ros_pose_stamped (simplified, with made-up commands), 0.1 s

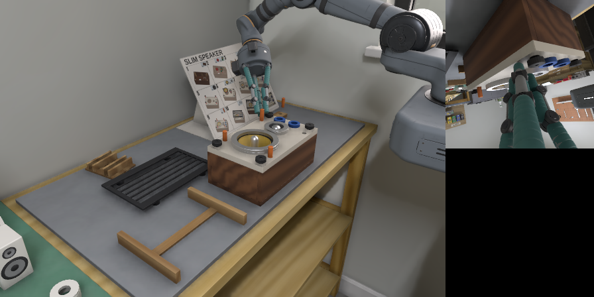R 529 37 144, -52 53 -67, -40 -84 -36, 14. Base. Camera 23 861 524, 55 -70 -47, -79 -62 0
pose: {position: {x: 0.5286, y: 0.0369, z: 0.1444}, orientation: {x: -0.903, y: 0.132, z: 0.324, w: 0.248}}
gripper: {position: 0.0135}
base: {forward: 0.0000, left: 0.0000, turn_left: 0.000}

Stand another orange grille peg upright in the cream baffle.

pose: {position: {x: 0.5286, y: 0.0369, z: 0.1344}, orientation: {x: -0.906, y: 0.131, z: 0.320, w: 0.243}}
gripper: {position: 0.0001}
